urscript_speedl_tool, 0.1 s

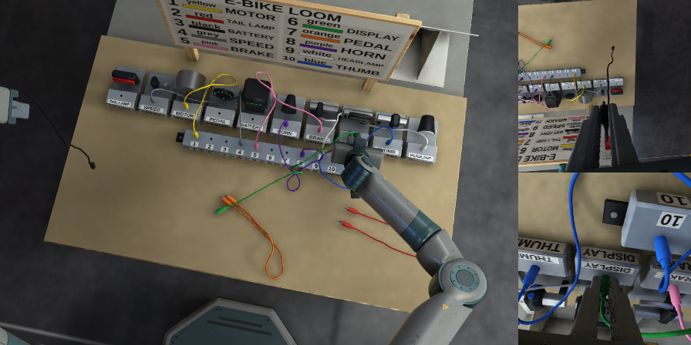R 260 1436 430, 11 79 60, -98 0 19, 12. L -399 786 282, 3 97 26, -99 0 12, 12. Base. Camera 2308, -1 98 22, 100 1 0

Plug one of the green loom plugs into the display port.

speedl(in_tool([0.000, 0.000, 0.000, 0.00, 0.00, 0.00]), a=5) # right
rq_move(255) # right
speedl(in_tool([0.000, 0.000, 0.000, 0.00, 0.00, 0.00]), a=5) # left
rq_move(255) # left
set_base([0.000, 0.000, 0.00])
